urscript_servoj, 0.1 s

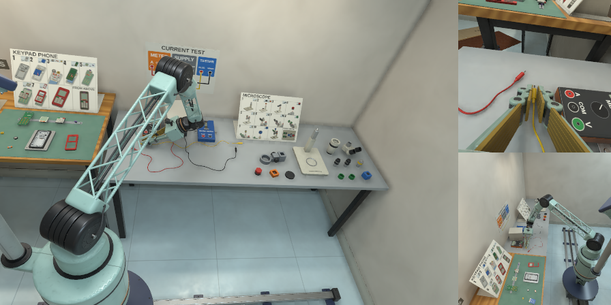R joints 17 61 91 51 69 26, 795 20 749, -13 80 -59, 99 17 0, 11. Torso joints 37. Base. Camera -419 -396 1940, 73 -5 -69, 10 -98 17
servoj([0.2991, 1.0603, 1.5967, 0.8832, 1.2121, 0.4593])
rq_move(239)
set_torso([0.037])
set_base([0.000, 0.000, 0.0000])

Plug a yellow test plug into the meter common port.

servoj([0.2829, 1.0172, 1.6182, 0.8522, 1.1665, 0.4892])
rq_move(255)
set_base([0.000, 0.000, 0.0004])
